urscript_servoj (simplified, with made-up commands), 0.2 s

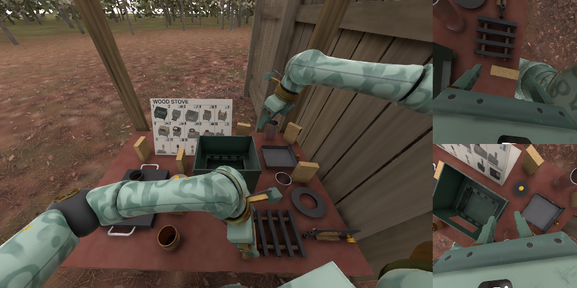R joints 119 63 -107 100 121 -84 35, 549 -330 287, 27 16 -95, 43 -90 -3, 40. L joints 74 -2 -87 110 96 -93 23, 264 -155 163, -16 -39 -91, -92 39 0, 96. Torso joints 278. Base. Head -17 43. Camera 170 -25 598, 70 -22 -68, -30 -96 0
right: servoj([2.0853, 1.1018, -1.8611, 1.7501, 2.1159, -1.4722, 0.6151])
right: rq_move(162)
left: servoj([1.2900, -0.0301, -1.5100, 1.9252, 1.6758, -1.6204, 0.4101])
left: rq_move(32)
set_torso([0.278])
set_base([0.000, 0.000, 0.0000])
set_head([-0.2998, 0.7517])

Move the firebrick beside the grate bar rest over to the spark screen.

right: servoj([2.0606, 1.1238, -1.8303, 1.6613, 2.1421, -1.4745, 0.4502])
left: servoj([1.2811, -0.0388, -1.5123, 1.9128, 1.6664, -1.6166, 0.3970])
set_torso([0.279])
set_base([0.000, 0.000, -0.0004])
